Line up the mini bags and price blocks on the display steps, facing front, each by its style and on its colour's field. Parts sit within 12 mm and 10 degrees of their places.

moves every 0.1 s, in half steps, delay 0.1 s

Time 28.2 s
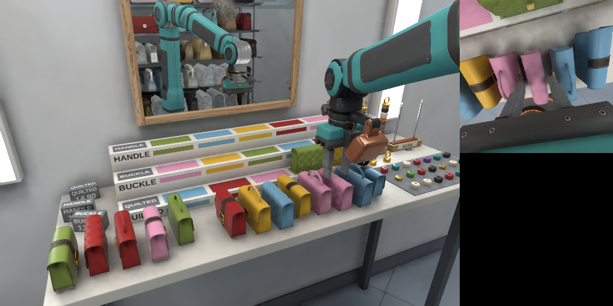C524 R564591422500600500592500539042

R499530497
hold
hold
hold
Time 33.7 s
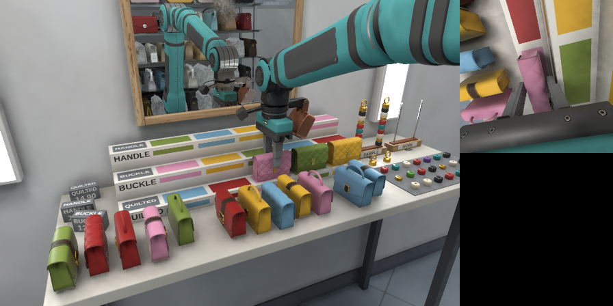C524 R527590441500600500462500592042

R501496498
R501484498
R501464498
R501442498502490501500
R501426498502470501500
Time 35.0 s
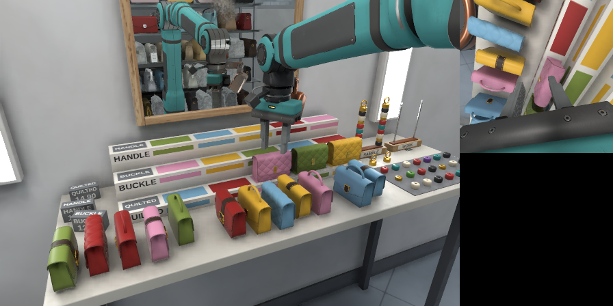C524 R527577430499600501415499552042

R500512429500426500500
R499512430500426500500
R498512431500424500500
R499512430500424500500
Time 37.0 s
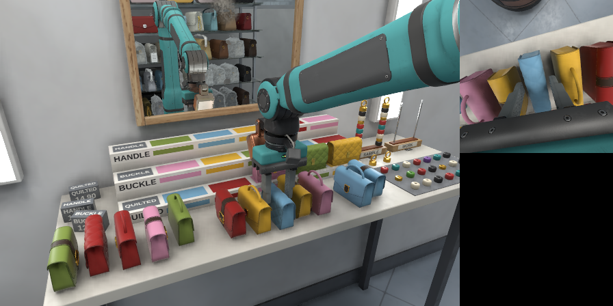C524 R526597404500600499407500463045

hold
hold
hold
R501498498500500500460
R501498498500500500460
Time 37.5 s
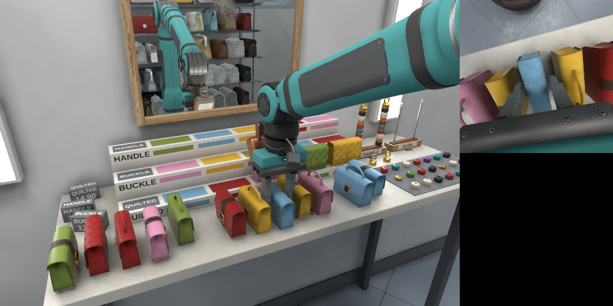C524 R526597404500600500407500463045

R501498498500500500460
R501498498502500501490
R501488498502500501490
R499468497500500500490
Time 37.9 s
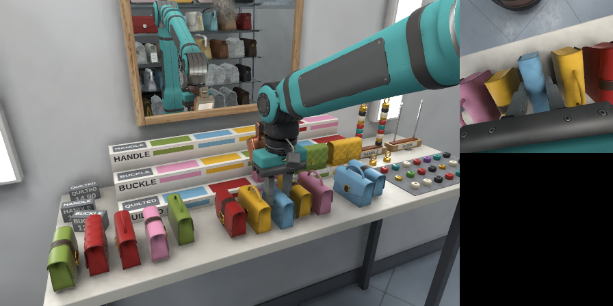C524 R526597404500600500407500463030

R496438499500500500490
R493408501
R484386502500504500500
R469374507500510500500
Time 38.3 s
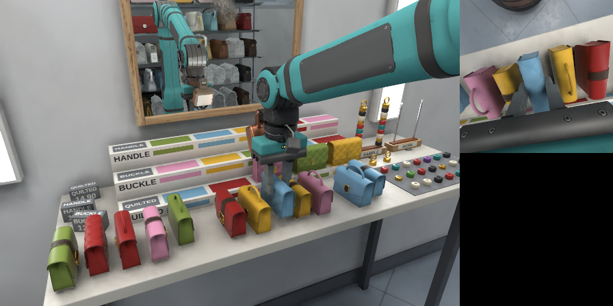C524 R526588404500600500407500463030

R453380510499524502500
R441398514499542502500
R431424517499558502500
R421448518500568500500
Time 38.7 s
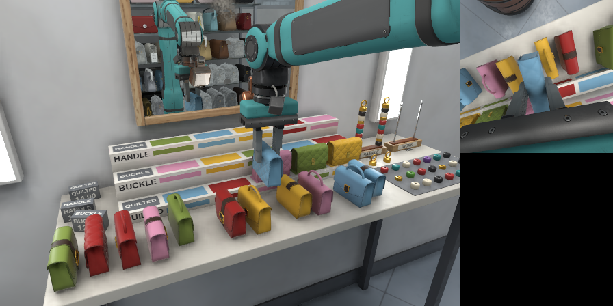C524 R518570406500600500403500477030

R415470519500572500500
R410488520500574500500
R408502520500574500500
R410512521500574500500
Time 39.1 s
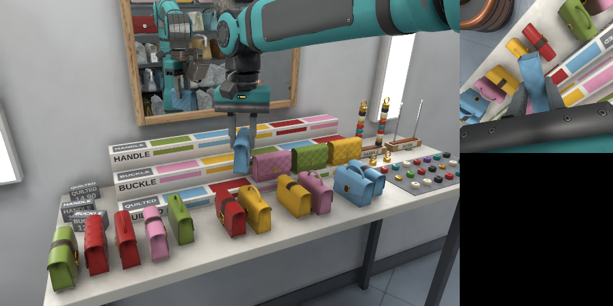C524 R504565409500600500401500517030

R410520520500574502500
R410522522501574502500
R411526521501574502500
R413530521500574500500
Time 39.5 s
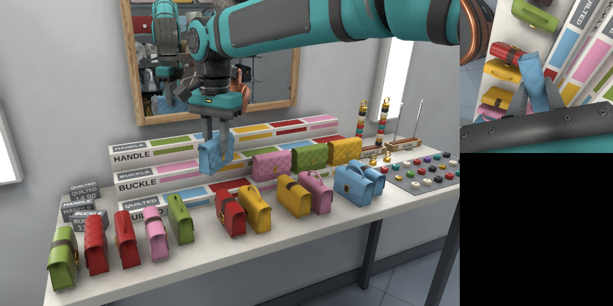C524 R490568413500600500417500555030

R416538518500574500500
R420544519500572500500
R431550514500564500500
R449554513500548503500
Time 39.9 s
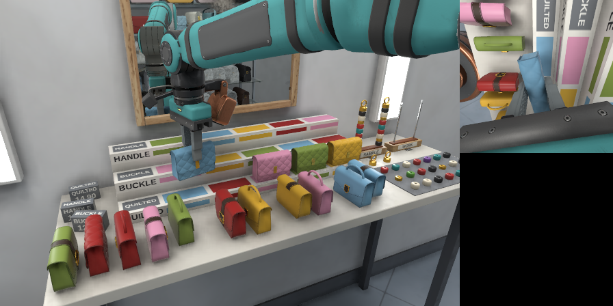C524 R476575416500600500445500584030

R470544508501532503500
R486528502
hold
R501502498500502500500
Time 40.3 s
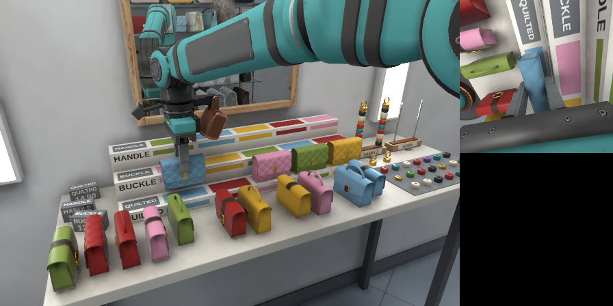C524 R471582418499600500461499592030

hold
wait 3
R504496500
hold
hold
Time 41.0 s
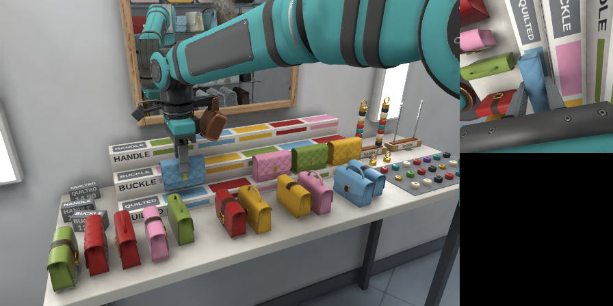C524 R471582418499600500462500592030

hold
hold
R502518501
R502536501
R502544501498500499500
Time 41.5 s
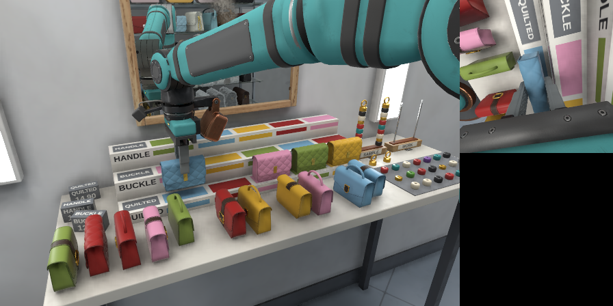C524 R471583418499600500462500592030

R501538498
R501522498
hold
R503502499
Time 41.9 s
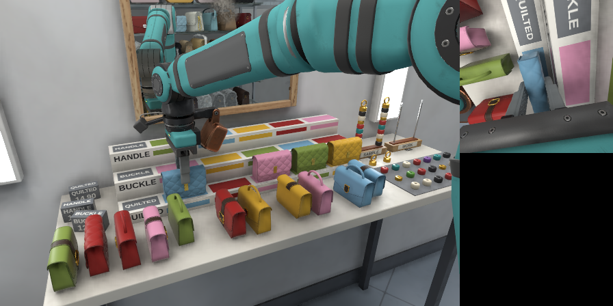C524 R471590418500600499462500592030

hold
hold
hold
R503498499501500498512
hold
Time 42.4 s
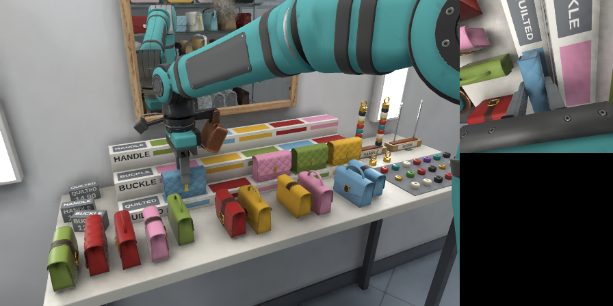C524 R471590418500600499462500592030

hold
hold
R500494500
R501474498
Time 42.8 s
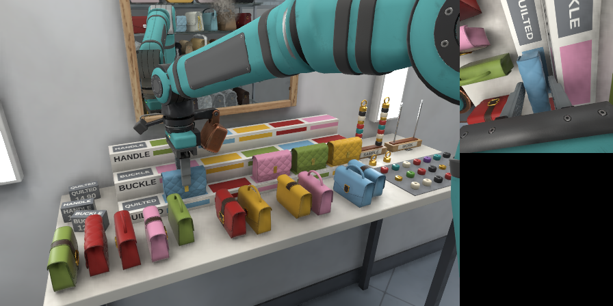C524 R471590418500600500462500592042

R496450498
R480424492505500498500
R456414486509498493500
R421426476516498487500
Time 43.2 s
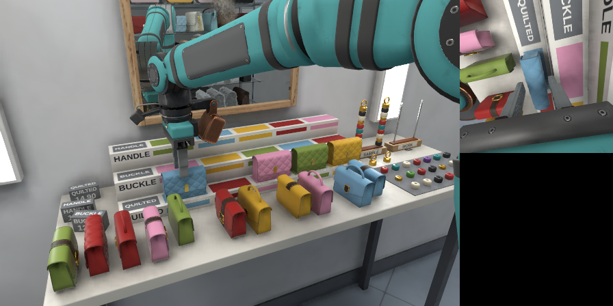C524 R469582418501600501462499592042

R390448472520498484500
R366472474523498482500
R351486482524498480500
R344492498524496480500
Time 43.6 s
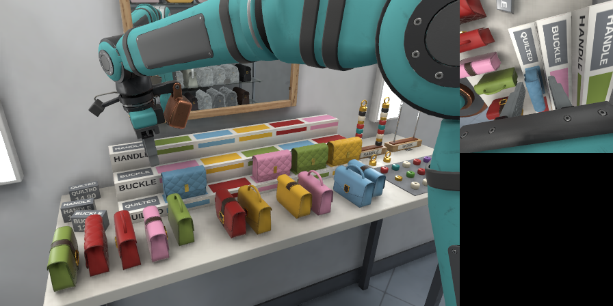C524 R452574414510599512460493591042

R341496513526496481500
R343500528523496482500
R347506540522498486500
R360526544
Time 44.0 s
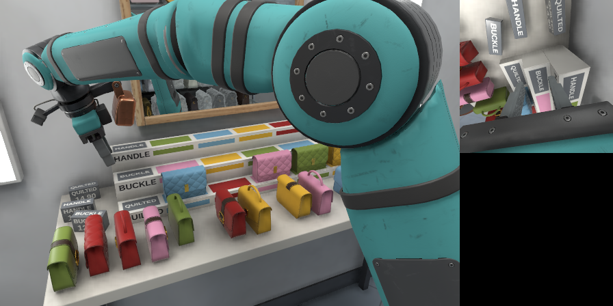C524 R426574416521595525457486589042

R379546544509500495500
R415560537
R447562525
R475544515
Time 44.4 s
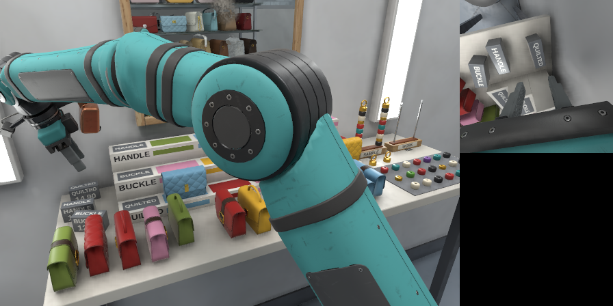C524 R406583423524592530457483588042

hold
R499508502
hold
hold
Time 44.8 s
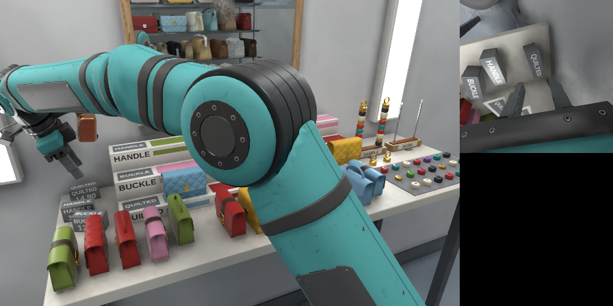C524 R405586424524592530457483588042

hold
R503518504500498500510
R501542507
R499564511
R496570512
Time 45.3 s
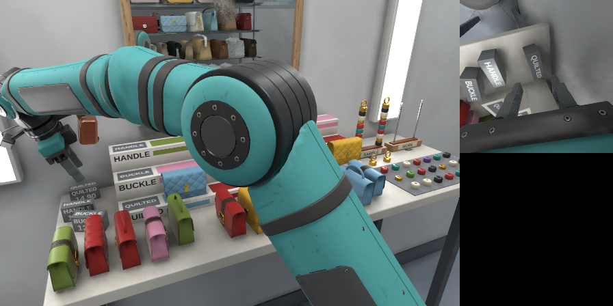C524 R405589424524592530456483588052

R497562510
R498548508
R500528504
hold
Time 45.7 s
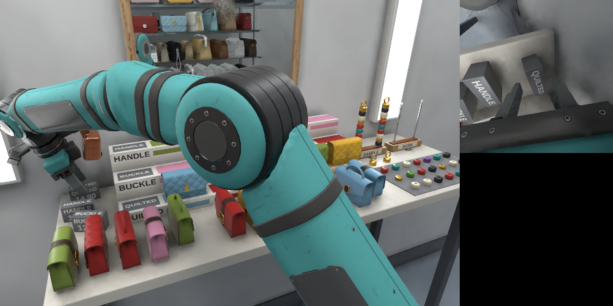C524 R404599426524592530456483588052

hold
hold
hold
R503496499499500502460
R503496499499500502460
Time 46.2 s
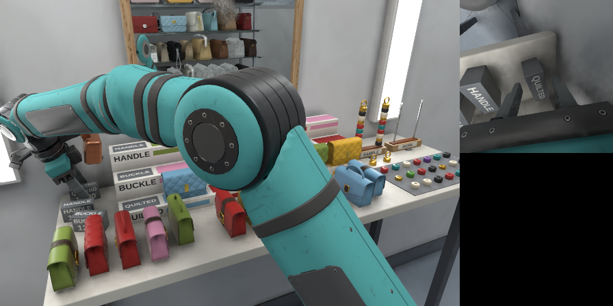C524 R404601427524592530456483588052

R503496499500500500460
R503496499500500500470
hold
hold
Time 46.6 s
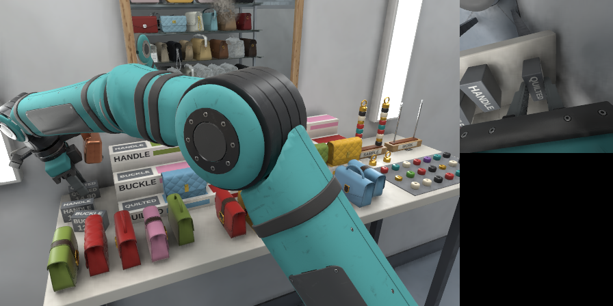C524 R404601426523593530456483588027

R504488497
R505466494
R508432488
R514396480
R528382467
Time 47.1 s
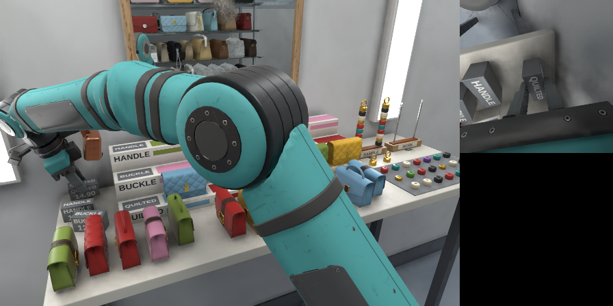C524 R405597426523593530456483588027

R547386452
R573410434495502497500
R598444415486506493500
R620476408478510491500
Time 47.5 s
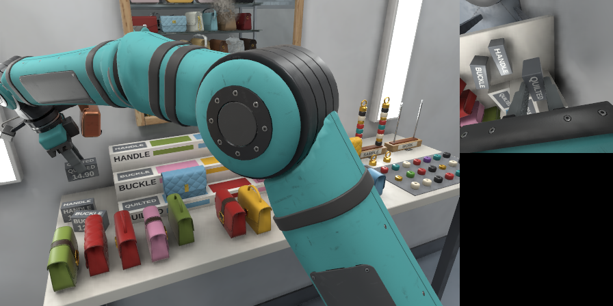C524 R411580419523593529456483588027

R632502411472512489500
R635516438476510489500
R632526476
R611536505
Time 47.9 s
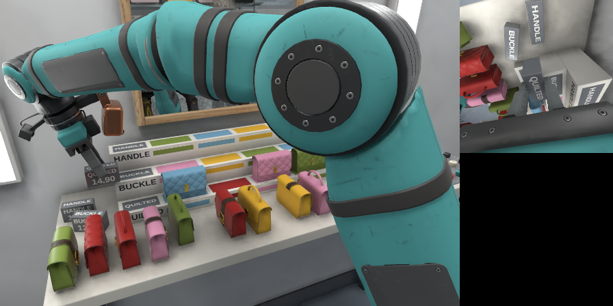C524 R430578406529594517460496592027

R584544518496502498500
R552540515
R527526509
hold
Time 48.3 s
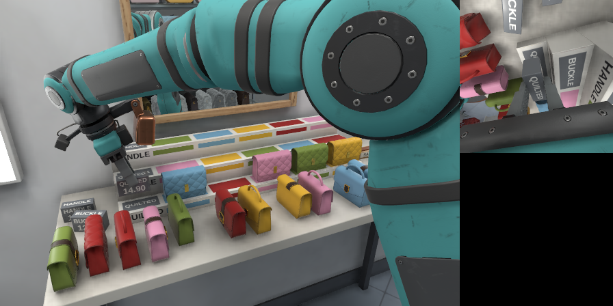C524 R445585407531594513462500592027

hold
hold
hold
R502518501
R502538501
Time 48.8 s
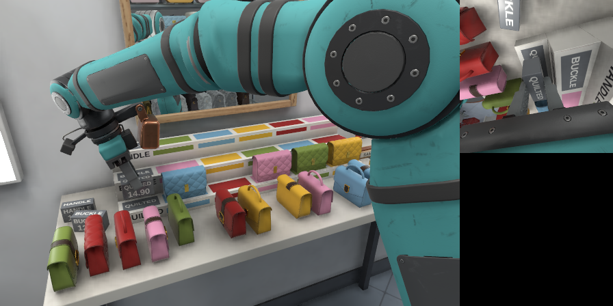C524 R446587408531594513462500592027

R502546501
R503538499
R503522499502500501500
hold
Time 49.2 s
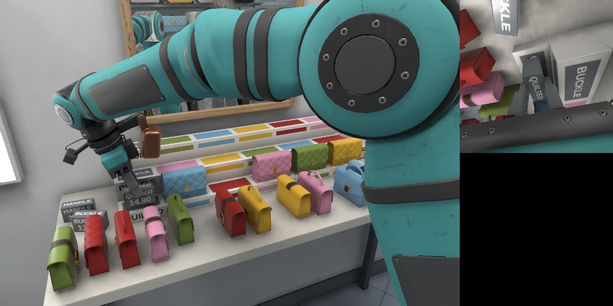C524 R446594408531594513462500592027

hold
hold
R503504499500500500510
R503504499500500500508
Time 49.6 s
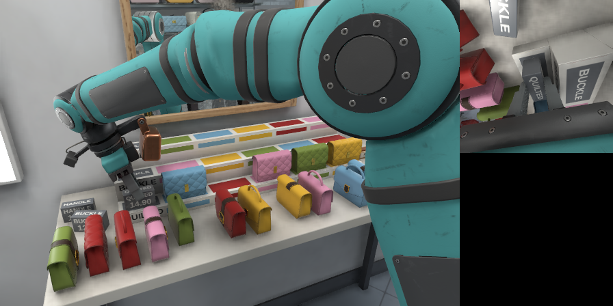C524 R446594408531594513461500592027

hold
hold
R503490499500498500500
R502472501498488504500
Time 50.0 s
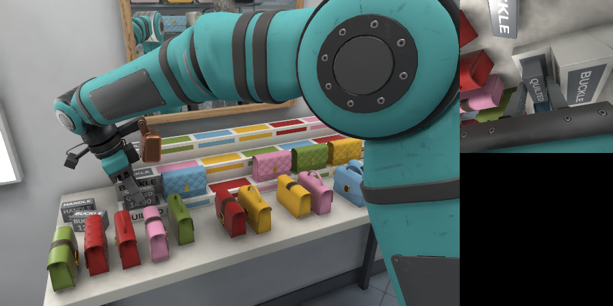C524 R446595408531594513461500592035

R500450500498474506500
R496436494495454511500
R493434483494438513500
R486448464490428513500
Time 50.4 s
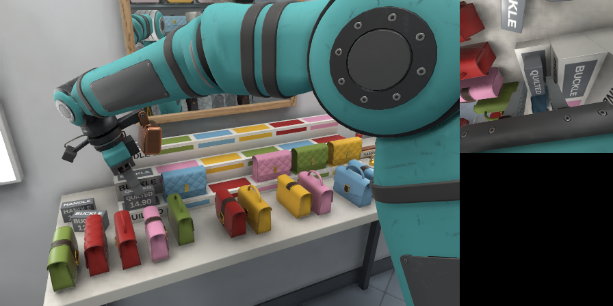C524 R446589408527595515451500587035

R481464446488424514500
R478476434487422512500
R478484427486422511500
R478486424484422509500
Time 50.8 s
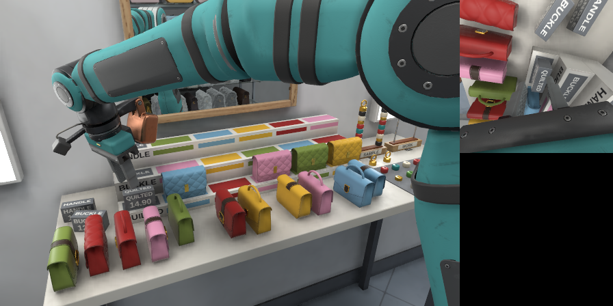C524 R443583401514597518420500560035

R478490424484422507500
R479490421483422506500
R480490420482422504500
R481490420482422502500
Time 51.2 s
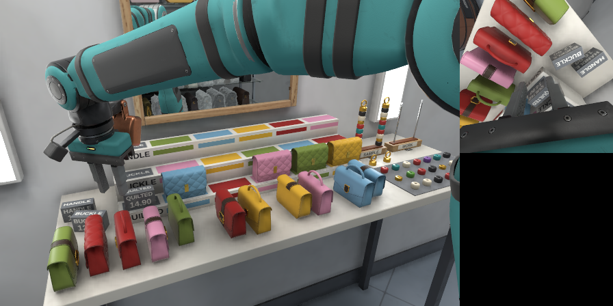C524 R439581389503599513402500521035

R482492421482424500500
R485502426484434498500
R485508436488448499500
R491510455492466498500
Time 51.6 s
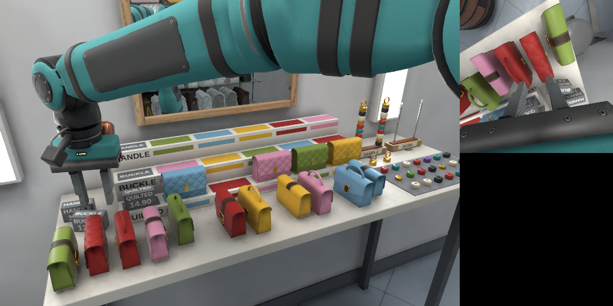C524 R436581376500600504402500479035

R497504476
hold
hold
hold
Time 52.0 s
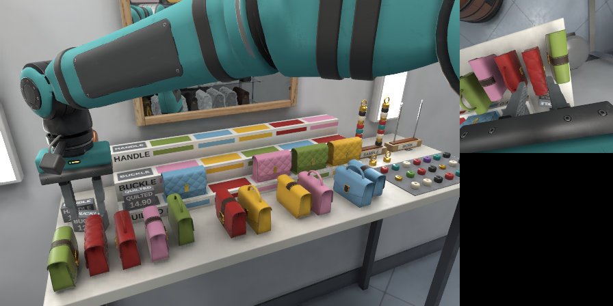C524 R434582371500600500406500465035

R503520499499498502507
R502544501499494502500
R502564501
R502570501
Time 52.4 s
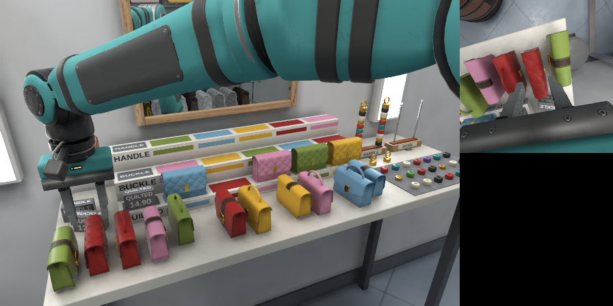C524 R434588371500600500407500463042

R503562499
R503548497
R503528499
hold
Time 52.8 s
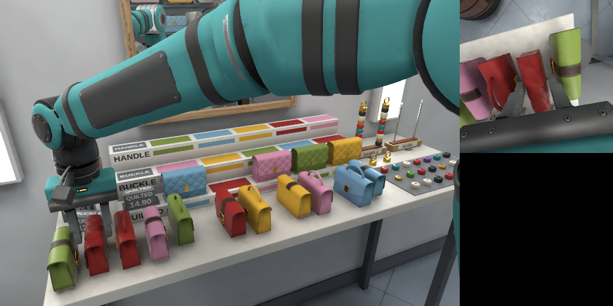C524 R434596371500600500407500462042

hold
R503498499
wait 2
R503496499500500500460
R503496499500500500460
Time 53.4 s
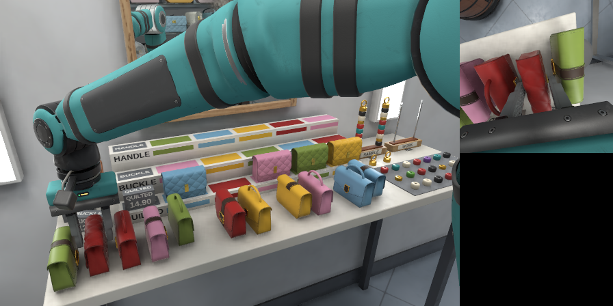C524 R434598371500600500407500462042

R503496499500500500490
R503496499500500500490
R503486499500500500490
R502466501500500500490
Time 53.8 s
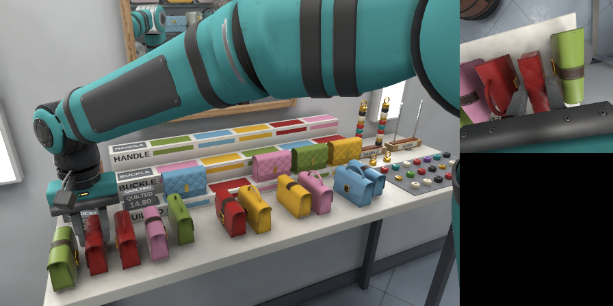C524 R434597371500600500407500462030

R502436501
R504404502
R513380510500496500500
R528366522500492500500
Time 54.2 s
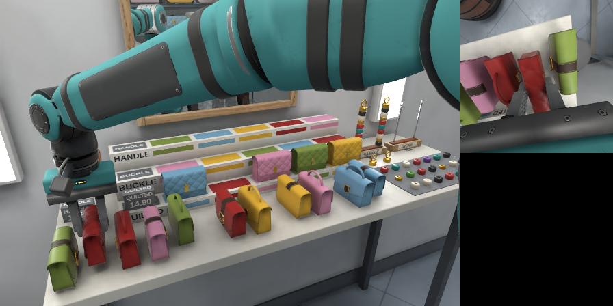C524 R434590371500600500407500462030

R549368540500480500500
R569380558500464500500
R588400576500446500500
R600424589500436500500
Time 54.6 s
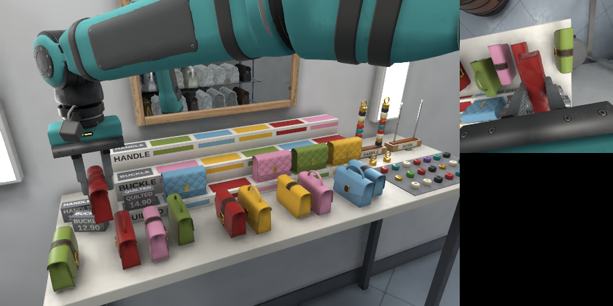C524 R440569377500600500411500454030

R609446597500430500500
R614464601500428500500
R618476602500428500500
R619486603502428499500
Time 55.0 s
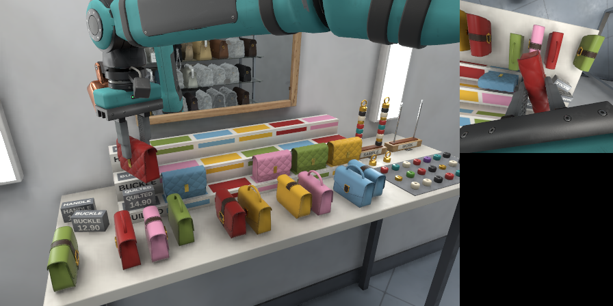C524 R457559391499600499434499425030

R620494604502426499500
R619498605502426499500
R618506605502426499500
R617516603502426499500
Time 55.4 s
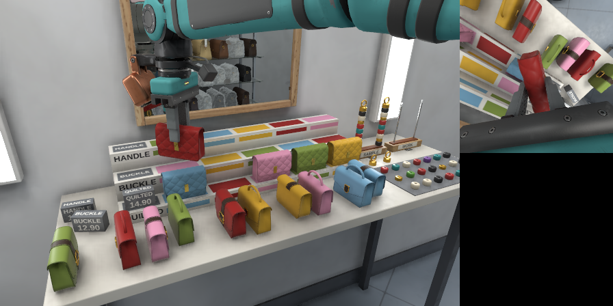C524 R475558408500600499470499405030

R610532597502428500500
R600550586500432500500
R576572566500438500500
R550592543500446500500
